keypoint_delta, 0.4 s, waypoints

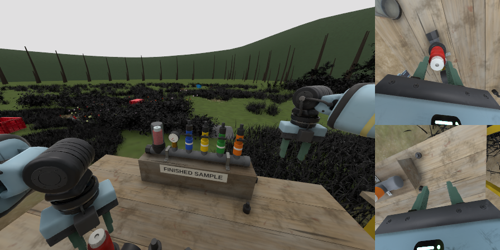R 381 271 385, 1 100 0, 95 -1 -32, 45. L -214 351 178, 0 100 0, 71 0 70, 43. Base. Camera 501, 0 37 93, 100 0 0

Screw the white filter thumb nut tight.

R500500500 L500500500464500499537500501 B500500500
